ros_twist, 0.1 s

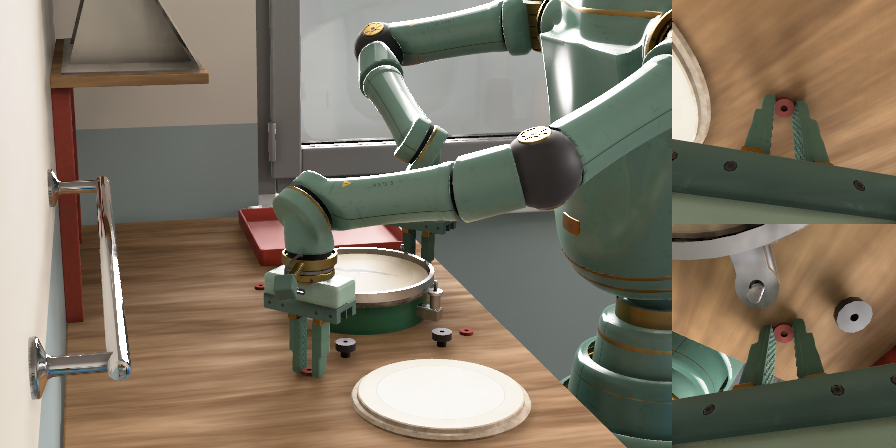R 360 -132 15, 0 -1 -100, 71 -71 0, 19. L 612 215 16, 0 0 -100, 71 -71 0, 19. Base. Camera 877 1514 583, -22 -94 -28, -97 22 0

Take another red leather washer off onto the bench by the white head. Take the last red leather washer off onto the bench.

right_twist: {linear: {x: 0.000, y: 0.000, z: 0.000}, angular: {x: 0.00, y: 0.00, z: 0.00}}
right_gripper: {position: 0.014}
left_twist: {linear: {x: -0.002, y: 0.003, z: -0.005}, angular: {x: 0.00, y: 0.00, z: 0.00}}
left_gripper: {position: 0.013}
cmd_vel: {linear: {x: 0.000, y: 0.000}, angular: {z: 0.00}}
